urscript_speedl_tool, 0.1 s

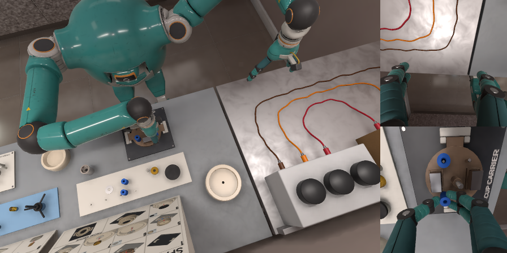R -159 796 283, 0 100 5, -30 -5 95, 11, tips 0 -14 145, 12 13 146, -12 15 146. L 258 633 442, 0 100 0, -96 0 -29, 126, tips 0 75 145, 12 -74 147, -12 -74 147. Base. Camera 840, -3 93 36, 100 3 0

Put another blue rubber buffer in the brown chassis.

speedl(in_tool([-0.001, 0.001, -0.005, 0.01, -0.01, 0.11]), a=5) # right
rq_move(224) # right
set_thumb([0.000, -0.016, 0.001]) # right
set_index([0.000, 0.015, 0.004]) # right
set_middle([0.000, 0.016, 0.002]) # right
speedl(in_tool([0.000, 0.000, 0.000, 0.00, 0.00, 0.00]), a=5) # left
rq_move(0) # left
set_thumb([0.000, 0.000, 0.000]) # left
set_index([0.000, 0.000, 0.000]) # left
set_middle([0.000, 0.000, 0.000]) # left
set_base([0.000, 0.000, 0.00])
